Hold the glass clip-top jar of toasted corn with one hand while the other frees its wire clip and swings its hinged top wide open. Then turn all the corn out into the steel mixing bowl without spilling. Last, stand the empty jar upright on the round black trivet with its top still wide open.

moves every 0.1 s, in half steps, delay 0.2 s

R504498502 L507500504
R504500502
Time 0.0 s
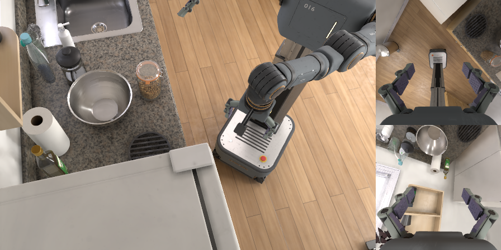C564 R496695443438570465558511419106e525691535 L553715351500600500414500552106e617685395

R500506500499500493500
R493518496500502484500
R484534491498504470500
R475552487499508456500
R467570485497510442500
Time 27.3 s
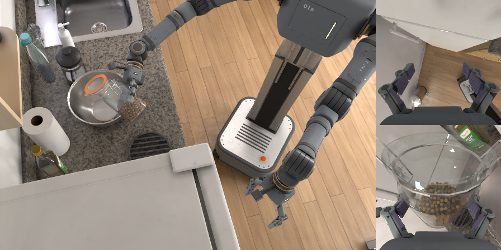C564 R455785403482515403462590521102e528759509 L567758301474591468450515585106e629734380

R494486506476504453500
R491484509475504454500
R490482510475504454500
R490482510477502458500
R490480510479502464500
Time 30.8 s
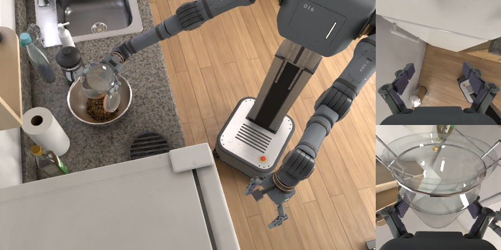C564 R430773418469470410578545458102e517746478 L567758301474591468450515585106e629734380

hold
hold
hold
hold
hold
R501474485504502505500e507524517
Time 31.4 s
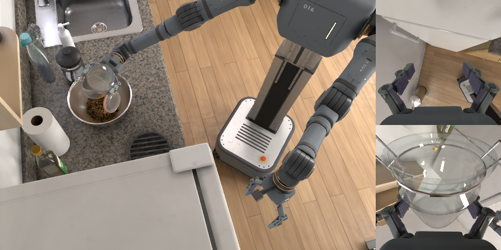C564 R430773418469470410579545458102e517746478 L567758301474591468450515585106e629734380

R501460469508502511500e515536531
R513458455514502524500e522546544
R530470453522502535500e522544544
R547486455528502545500e522540544
R556498460533502552500e519534540
R562510465533500557500e518528537
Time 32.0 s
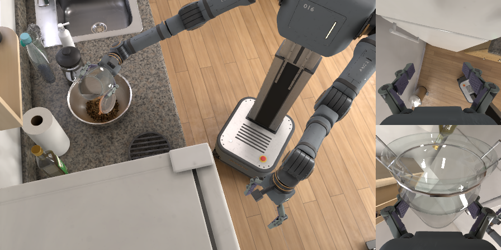C564 R431769411471474408572558461102e521754487 L567758301474591469450515585106e629734380

R564518471533500557500
R563522475533500557500
R560522478533498557500
R560518478533496557500
R561514476533492557500
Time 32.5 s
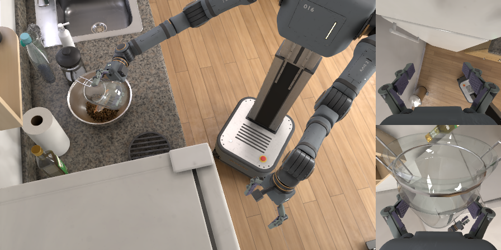C564 R441772403478486403543587478102e525759496 L567758301474591469450515585106e629734380

R561510472534490559500
R561508467536490560500
R559512466536490560500
R561518467536490560500
R563524468535492562500
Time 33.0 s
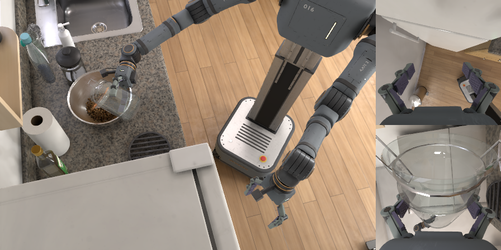C564 R451776398485501401509600499102e526760500 L567758301474591468450515585106e629734380

R564532471533492561500
R564540471532492563500
R563546473532492563500
R556550471532492563500
R548552469530494562500
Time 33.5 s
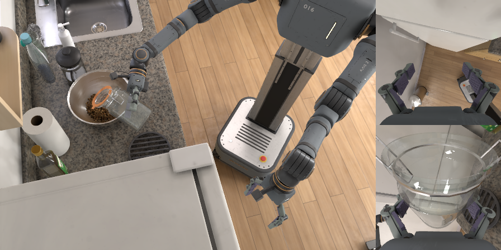C564 R463783391486519403467592522102e529763503 L567758301474591468450515585106e629734380

R539552466530494562500
R532556465532494563500
R526554464532496563500
R522556464532496563500
R520552463532498563500
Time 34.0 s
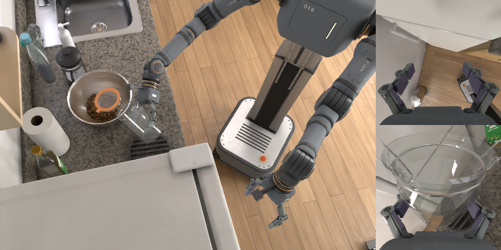C564 R472796384478533408428558538102e538771498 L567758301474591468450515585106e629734380

R520550463530498562500
R521546466528500558500
R521546470523500551500
R519546478515502535500
R514544487508502523500
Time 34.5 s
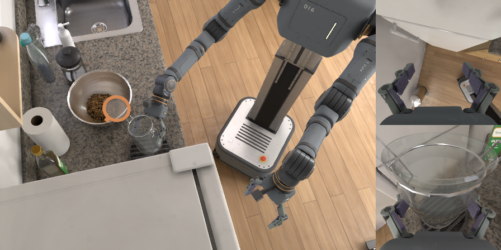C564 R475807376464539416412514545102e547777487 L567758301474591468450515585106e629734380

R509540496
R504534500
R504526502502500501500
R504518502
R505510503
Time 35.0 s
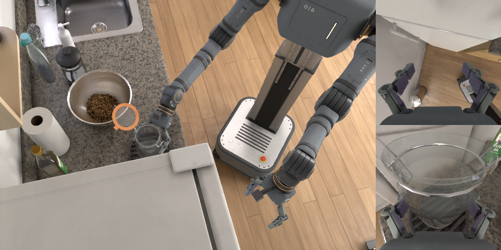C564 R476816373458538418411501546102e551779483 L567758301474591468450515585106e629734380

R505506503
hold
hold
hold
hold
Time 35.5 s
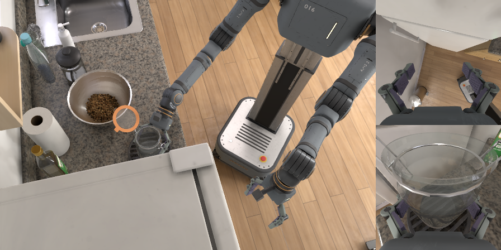C564 R476819373458539418411500546102e551778482 L567758301474591468450515585106e629734380

R502496501
hold
hold
L504498502
R504494502
hold
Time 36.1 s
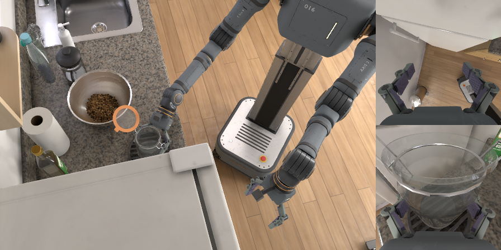C564 R476819373458539418411500546102e551779482 L567758301474591468450515585106e629734380

hold
hold
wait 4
R504496502500500500510
hold
hold
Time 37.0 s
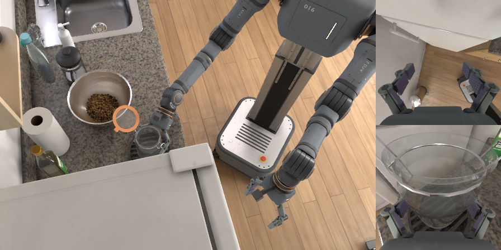C564 R476819373458539418411500546102e551779482 L567758301474591468450515585106e629734380

R507502508
R509506516
R518506530
R524502545
R533494561
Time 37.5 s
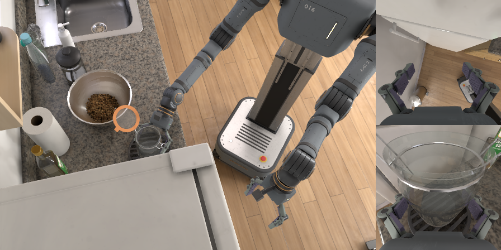C564 R477819374458539418411500546106e551779483 L567758301474591469450515585106e629734380

R542486577
R550478593
R554472602
R553468599
R551466591
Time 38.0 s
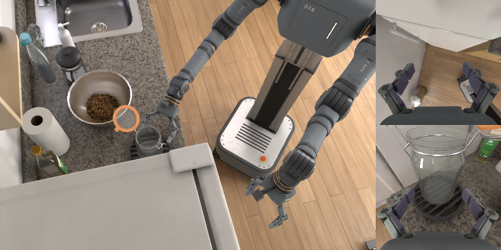C564 R485817390458539418411500546106e555780503 L567758301474591469450515585106e629734380

R542470570
R531476548
R519484528
hold
hold
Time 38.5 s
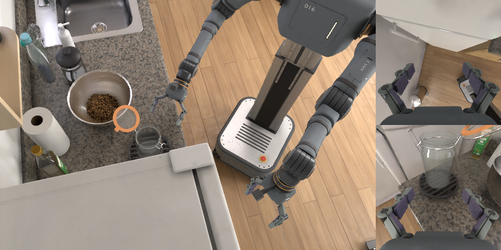C564 R492813404458539418411501546106e554773521 L567758301474591469450515585106e629734380

hold
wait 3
R505496503
R507494504
hold
hold
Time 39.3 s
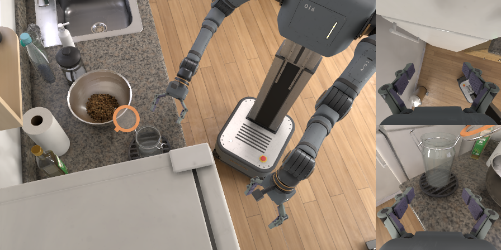C564 R492812404458539418411501546106e553773522 L567758301474591468450515585106e629734380

hold
hold
hold
hold
hold
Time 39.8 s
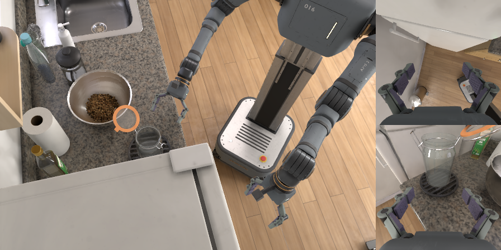C564 R493812405458539418411501545106e553772522 L567758301474591468450515585106e629734380

hold
hold
hold
hold
hold
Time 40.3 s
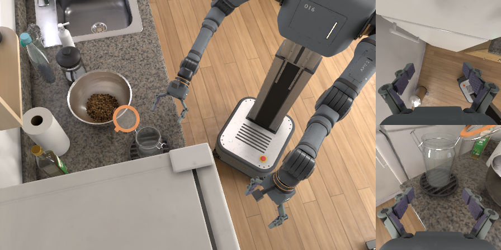C564 R493812405458539418411501545106e553772522 L567758301474591468450515585106e629734380

done
